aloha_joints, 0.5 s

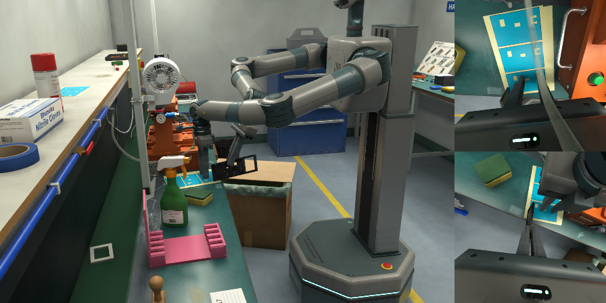R joints 85 -7 -100 87 61 -81 85, 603 187 69, 41 3 -91, 23 -97 7, 5. L joints 76 24 -87 75 78 -84 62, 703 149 13, 0 0 -100, 20 -98 0, 31. Torso joints 635. Base. Camera 781 1654 632, -11 -94 -33, -99 13 -3
[1.328, 0.423, -1.511, 1.303, 1.363, -1.473, 1.083, 0.24, 1.491, -0.125, -1.754, 1.515, 1.071, -1.415, 1.481, 0.04, 0.635, 0.000, 0.000, 0.000]

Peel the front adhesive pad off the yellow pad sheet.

[1.321, 0.419, -1.514, 1.290, 1.360, -1.468, 1.077, 0.25, 1.498, -0.129, -1.753, 1.508, 1.081, -1.434, 1.483, 0.00, 0.634, 0.000, 0.000, -0.001]
